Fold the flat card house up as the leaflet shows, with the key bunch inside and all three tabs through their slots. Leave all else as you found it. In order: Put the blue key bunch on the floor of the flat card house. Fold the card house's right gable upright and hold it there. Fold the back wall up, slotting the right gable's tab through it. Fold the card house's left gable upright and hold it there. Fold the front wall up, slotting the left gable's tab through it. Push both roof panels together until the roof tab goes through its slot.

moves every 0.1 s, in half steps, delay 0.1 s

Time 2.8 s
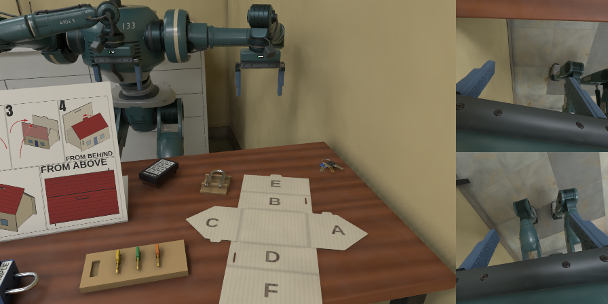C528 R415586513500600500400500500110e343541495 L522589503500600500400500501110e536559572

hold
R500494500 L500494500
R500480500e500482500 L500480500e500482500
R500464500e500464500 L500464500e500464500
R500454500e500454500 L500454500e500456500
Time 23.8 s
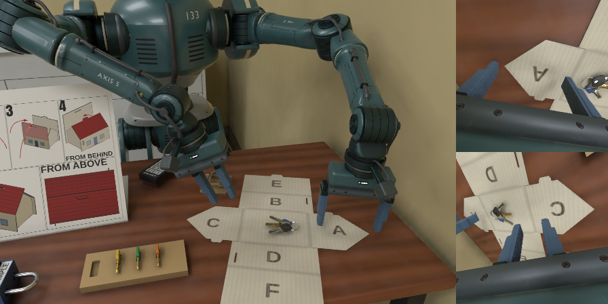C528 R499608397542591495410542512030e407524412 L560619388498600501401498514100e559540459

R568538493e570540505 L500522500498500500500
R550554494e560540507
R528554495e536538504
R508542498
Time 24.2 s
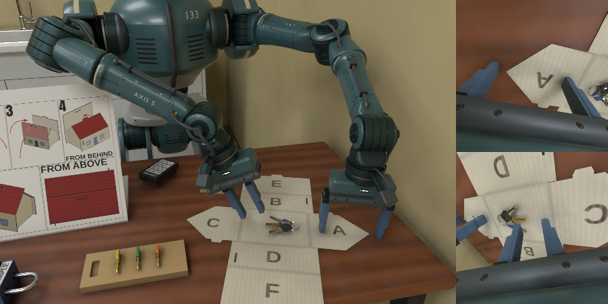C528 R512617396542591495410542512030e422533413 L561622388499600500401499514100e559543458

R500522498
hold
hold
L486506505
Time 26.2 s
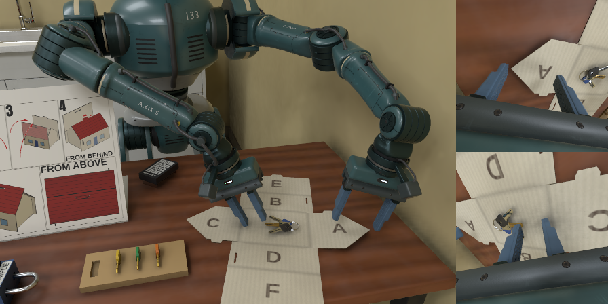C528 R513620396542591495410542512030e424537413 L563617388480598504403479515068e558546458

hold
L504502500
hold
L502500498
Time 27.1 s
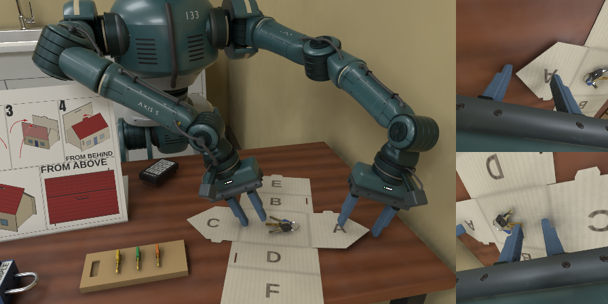C528 R513620396542591495410543512030e424537413 L563619388476597504404476515060e554551456

L480442503503500524500
R500508498500500500500 L472436501503500524500
L466438502503502522500
L462444504505502522500
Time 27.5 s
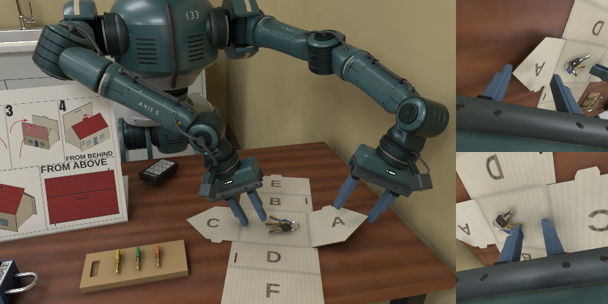C528 R513620396542591495410542512030e424537413 L560608389464593505408464513061e556547457

L468460504505500520460e496486496
L480490503503500514460
L486508501500500504460
L482508501499500488460
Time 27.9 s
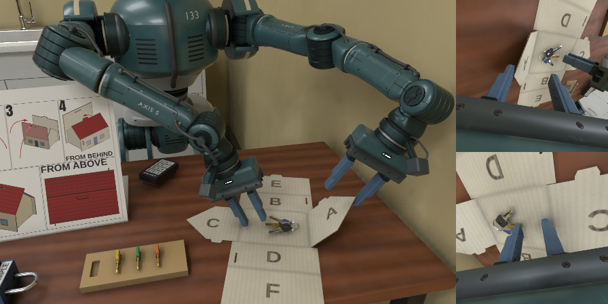C528 R513620396542591495410542512030e424537414 L553600389452588507413452513050e555545456

L478500503497500474460
L474494503495500470500
L474494503494500468500
L474496503494500466500e504452508
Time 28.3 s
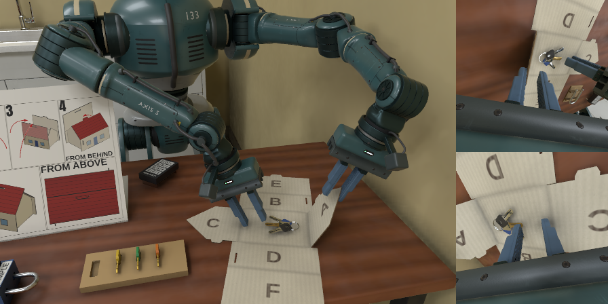C528 R513620396542591495410542512030e424537414 L549601390466594505407466514014e562538461

R500502502 L474496503496500466500
R503474516500500502500 L470496503496500466500
R506448536500500506470 L472498505496500468500
R511452564500500506500 L484500505497502480500
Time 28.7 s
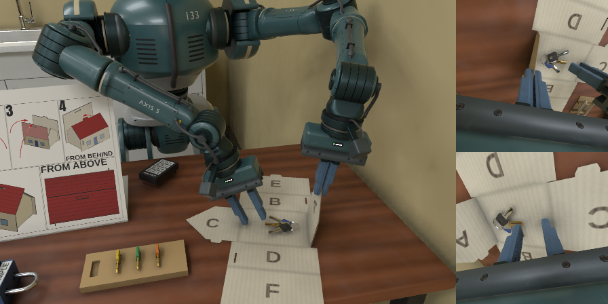C528 R513618397541591495410541512030e424535414 L543600391492600501401492514001e561528462

R514478587500500508500e531448521
R517494597500500508500e541454526
R517496599502500508500e545460530
R515496599502500508500
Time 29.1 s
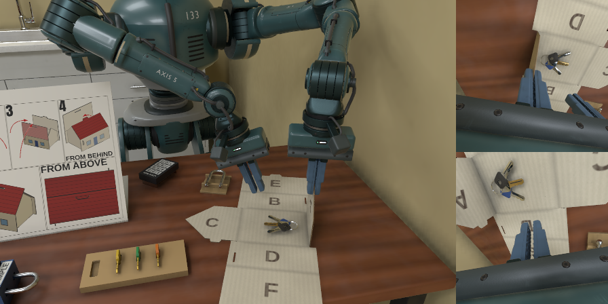C528 R516612414536593495408536512001e430524418 L541599391501600500401501515001e560526462

R517496599500498508500
R517498599502498508500e541492526
R515502595502500508500e535514516
R512526578502500506500e532542506
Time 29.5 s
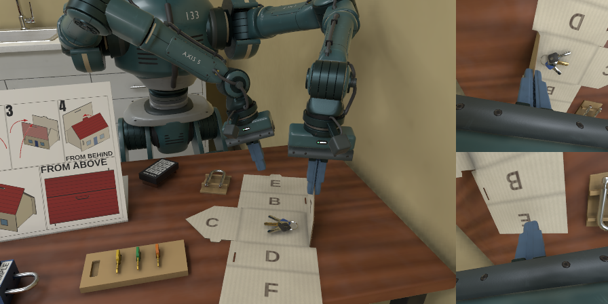C528 R519611436530595496405530512000e440518425 L541599391501600500401501515001e560526462

R509552556500500506500e530564501
R505552528500500504500e518564495
R500538510e504550492
R498520500e496528492
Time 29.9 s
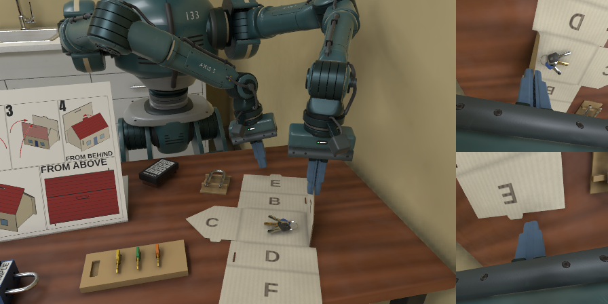C528 R521619449526597496404526512000e446529425 L541599391501600500401501515001e560526462

Re498514496
hold
hold
hold
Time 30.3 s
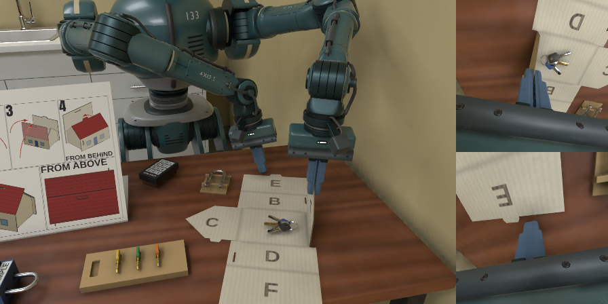C528 R521621449526597497404526512000e445533424 L541599391501600500401501515001e560526462

hold
L498502500
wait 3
R498504496 L500500494508500500500
R494506492 L497496488514500499500
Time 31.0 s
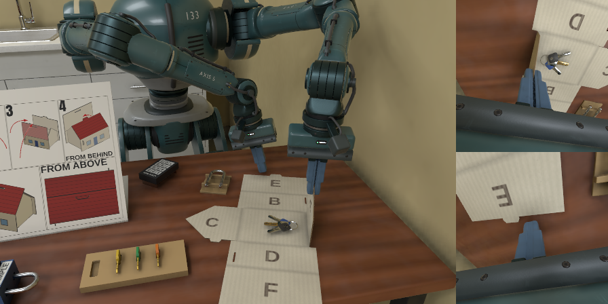C528 R521621449526596497404526512000e445533424 L541599391501600500401501515001e560526462

R493504484
R495498480
R501484482 L500504504498500500500
R503470486 L500504506496500500500
